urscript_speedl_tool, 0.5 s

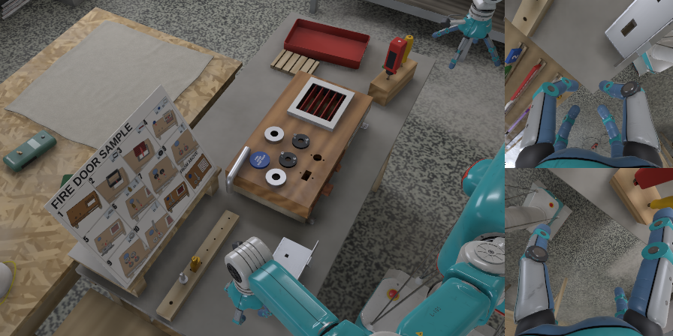R 603 945 1113, 0 100 -1, 66 1 75, 126, tips 0 -73 123, 96 0 108, 0 73 123, -96 0 109. L -14 1024 393, -2 100 0, 49 0 87, 44, tips 0 29 123, 29 0 123, 0 -29 123, -28 0 124. Base. Camera 1229, -1 80 60, 100 1 0

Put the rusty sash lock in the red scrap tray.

speedl(in_tool([0.000, 0.000, 0.000, 0.00, 0.00, 0.00]), a=5) # right
rq_move(0) # right
set_thumb([0.000, 0.000, 0.000]) # right
set_index([0.000, 0.000, 0.000]) # right
set_middle([0.000, 0.000, 0.000]) # right
set_ring([0.000, 0.000, 0.000]) # right
speedl(in_tool([0.000, 0.000, 0.000, 0.00, 0.00, 0.00]), a=5) # left
rq_move(165) # left
set_thumb([0.000, 0.000, 0.000]) # left
set_index([0.000, 0.000, 0.000]) # left
set_middle([0.000, 0.000, 0.000]) # left
set_ring([0.000, 0.000, 0.000]) # left
set_base([-0.108, 0.000, 0.005])
